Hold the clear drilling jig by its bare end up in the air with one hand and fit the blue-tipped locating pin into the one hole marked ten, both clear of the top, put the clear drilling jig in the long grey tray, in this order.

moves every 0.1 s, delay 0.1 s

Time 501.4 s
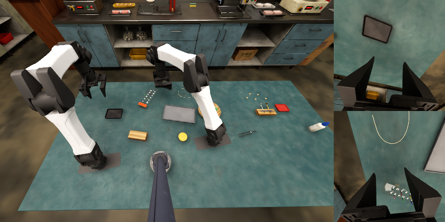C558 R500640391504600502528500404075 L400628355501600498402501481075

R465512507500461498500
R465512506500461499500
R465512505499462499500
R465511506499464498500
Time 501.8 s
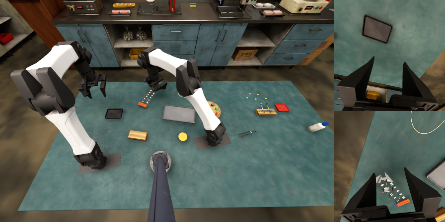C558 R486644394503600504572500431075 L400628355501600498402501481075

R471510505500470498500
R479508503500479499500
R488506501499487499500
hold
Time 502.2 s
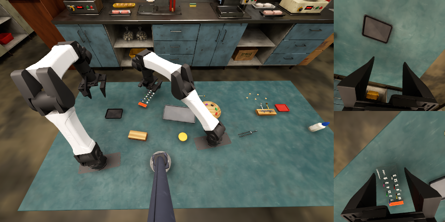C558 R477646395503600505589500455075 L400628355501600498402501481075

R498505499
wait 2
R499510499496500502500
R498515500492502504500
R496523498491502504500
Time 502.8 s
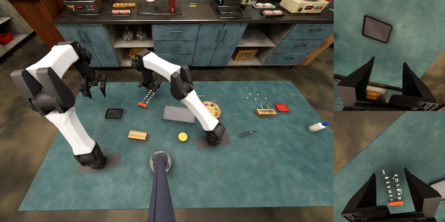C558 R476646396500600503590501456075 L400628355501600498402501481075

R497528499493501504500
R499520500497501503500
R500508502500500502500
R500497503501500502500
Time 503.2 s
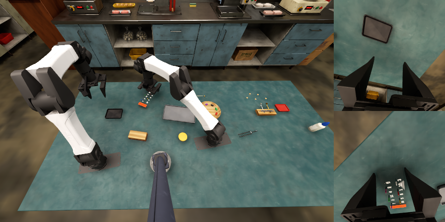C558 R475655395496600495589502455075 L400628355501600498402501481075

hold
hold
R500497502500500502460
R500497502500500502460
R501497501500500501460
